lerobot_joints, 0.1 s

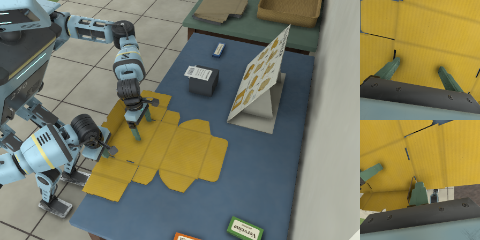R joints 114 40 -81 98 92 -82 56, 538 -149 833, 0 26 -97, 2 -97 -26, 0. L joints 120 15 -95 81 -101 80 -112, 596 45 796, 18 0 -98, 2 -100 0, 99. Torso joints 320. Base. Camera 1040 -701 1755, -24 64 -73, 94 35 -1
{"right_j1.pos": 113.5, "right_j2.pos": 40.4, "right_j3.pos": -80.8, "right_j4.pos": 98.3, "right_j5.pos": 91.8, "right_j6.pos": -81.5, "right_j7.pos": 55.8, "right_grip.pos": 0, "left_j1.pos": 120.0, "left_j2.pos": 15.2, "left_j3.pos": -95.2, "left_j4.pos": 80.7, "left_j5.pos": -101.4, "left_j6.pos": 79.7, "left_j7.pos": -111.6, "left_grip.pos": 90, "t1.pos": 320.2, "forward.pos": 0.0, "left.pos": 0.0, "turn_left.pos": 0.0}

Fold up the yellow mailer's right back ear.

{"right_j1.pos": 113.5, "right_j2.pos": 40.3, "right_j3.pos": -80.8, "right_j4.pos": 97.9, "right_j5.pos": 91.9, "right_j6.pos": -81.6, "right_j7.pos": 55.5, "right_grip.pos": 0, "left_j1.pos": 118.8, "left_j2.pos": 15.1, "left_j3.pos": -95.8, "left_j4.pos": 80.0, "left_j5.pos": -101.9, "left_j6.pos": 78.5, "left_j7.pos": -112.3, "left_grip.pos": 90, "t1.pos": 319.7, "forward.pos": 0.1, "left.pos": 0.1, "turn_left.pos": 0.0}
